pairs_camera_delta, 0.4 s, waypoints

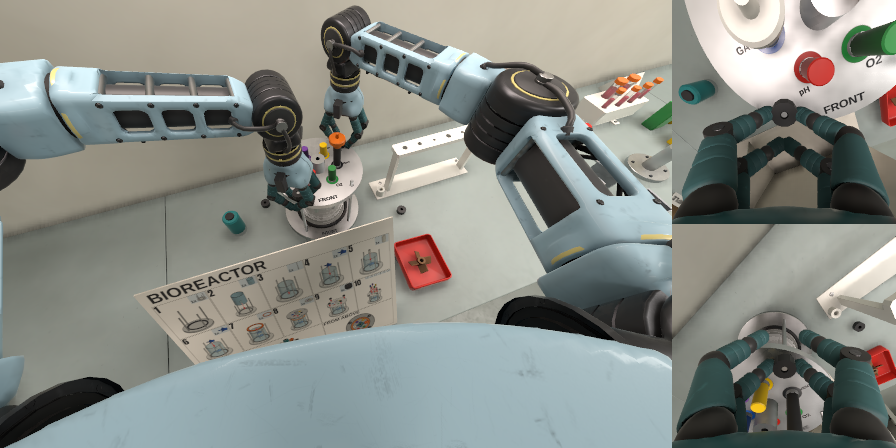R 18 -220 613, 0 48 88, 94 29 -16, 30, tips 19 -23 131, 19 23 131, -19 18 131, -19 -17 131. L -86 -52 520, 0 48 88, 99 14 -7, 18, tips 18 17 130, 19 -17 130, -19 -4 126, -19 5 126. Base. Camera 630, 0 -48 -88

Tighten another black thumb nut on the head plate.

R: position x=+6 y=+3 z=-2 rotation rx=+0.3 ry=+10.8 rz=+19.6 grip=-1 thumb thumb_x=+0 thumb_y=+0 thumb_z=+0 index index_x=+0 index_y=+0 index_z=+0 middle middle_x=+0 middle_y=-24 middle_z=-11 ring ring_x=+0 ring_y=+24 ring_z=-11 | L: position x=-7 y=-3 z=+0 rotation rx=+0.4 ry=+10.8 rz=+19.1 grip=-15 thumb thumb_x=+0 thumb_y=-33 thumb_z=-20 index index_x=+0 index_y=+46 index_z=-38 middle middle_x=+0 middle_y=+34 middle_z=-30 ring ring_x=+0 ring_y=-34 ring_z=-30 | base forward=+0 left=+0 turn_left=+0.0
